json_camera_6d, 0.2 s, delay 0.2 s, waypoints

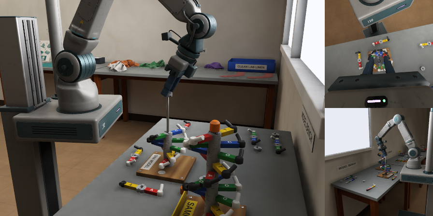R 17 -54 913, -42 79 45, 45 -25 86, 29. Base. Camera 1253, -1 -96 -28
{"arm": {"position": [0.017, -0.054, 0.913], "rotation": [-0.790, -0.559, 0.250, 0.448, -0.249, 0.859], "gripper": 0.029}, "base": [0.000, 0.000, 0.000]}

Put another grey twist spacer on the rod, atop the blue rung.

{"arm": {"position": [0.018, -0.007, 0.927], "rotation": [-0.784, -0.562, 0.264, 0.466, -0.251, 0.848], "gripper": 0.000}, "base": [0.000, 0.000, -0.001]}
